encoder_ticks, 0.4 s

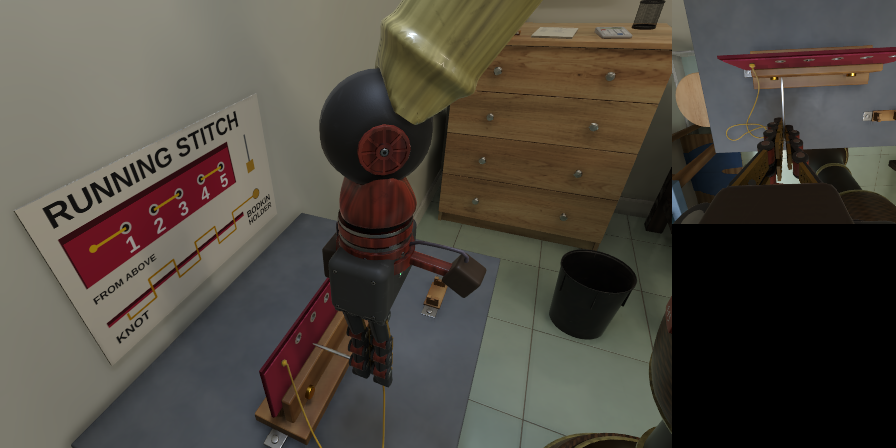R joints -35 26 31 86 0 37 30, 518 344 123, 0 0 -100, 9 -100 0, 3. Torso joints 249. Camera 394 588 506, 46 -68 -57, -85 -53 -6
1648,2343,2398,3028,2047,2466,2388,3,249

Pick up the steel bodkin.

1664,2371,2383,2992,2055,2490,2358,0,249
